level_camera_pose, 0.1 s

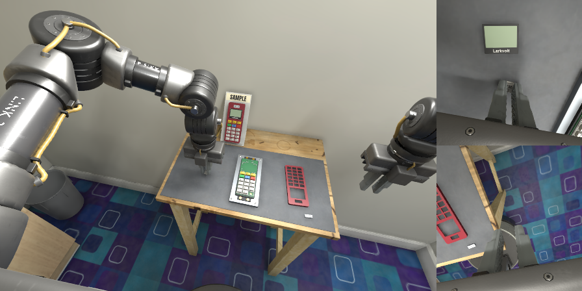R 379 430 259, 0 100 0, 96 0 -29, 18. L -40 523 377, 0 100 0, 97 0 -23, 9. Base. Camera 541, 0 73 68, 100 0 0
R595608315500600500596500471018 L490631344500600500597500477009 B500500500

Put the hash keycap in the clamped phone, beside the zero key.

L490630344500600500597500477006
